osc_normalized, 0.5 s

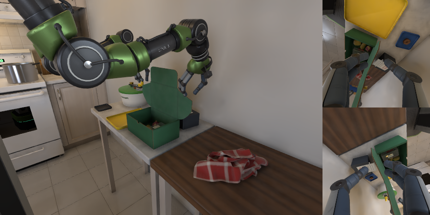R 634 -55 247, -8 33 -94, -99 6 11, 35, tips 0 -27 145, 12 25 147, -12 25 147. L 553 289 246, 8 -33 -94, 86 50 -11, 35, tips 0 27 146, 12 -25 146, -12 -26 146. Base. Camera 250 -603 436, 39 85 -36, 91 -42 -2

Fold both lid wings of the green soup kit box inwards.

[-0.011, 0.079, -0.239, 0.009, -0.004, 0.001, 0.44, 0.000, 0.000, 0.000, 0.000, 0.000, 0.000, 0.000, 0.000, 0.000, 0.021, -0.086, -0.238, 0.000, 0.000, 0.000, 0.44, 0.000, 0.000, 0.000, 0.000, 0.000, 0.000, 0.000, 0.000, 0.000, 0.000, 0.000, 0.000]
